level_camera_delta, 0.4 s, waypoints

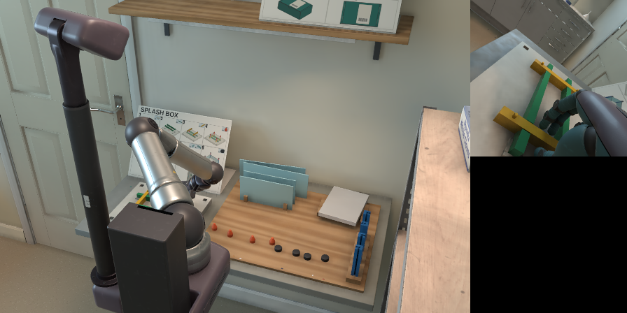R -224 1156 1496, -14 99 6, -91 -15 38, 23, tips 15 28 125, 24 66 126, 7 65 125, -10 41 61, -22 40 56. Base. Camera 1202, 0 53 85, 100 1 0

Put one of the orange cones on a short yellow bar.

R508474495500505499499t500500500i500500500m500500500r500500503l500500503
